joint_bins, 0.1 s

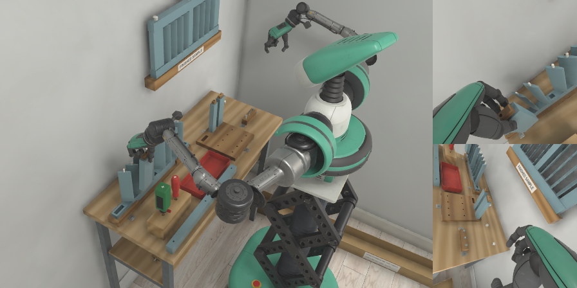R joints 81 97 -66 93 -60 77 131, 401 -479 317, 0 0 -100, 70 71 0, 41, tips 16 9 116, 15 85 118, 6 43 74, -9 40 66, -21 39 59. L joints 84 80 -75 104 79 -64 23, 507 373 265, -5 -2 -100, -100 6 5, 15, tips 19 -31 127, 22 -63 124, 1 -59 122, -10 -40 67, -22 -39 60. Torso joints 328. Base. Camera -171 1174 1291, 33 -66 -68, -86 -50 6

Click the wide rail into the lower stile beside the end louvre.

128 128 128 128 128 128 128 107 128 128 128 128 128 128 128 128 128 128 128 128 128 128 128 126 127 130 113 136 130 111 1 128 128 128 128 128 128 128 128 128 128 128 128 128 128 128 128 128 128 128
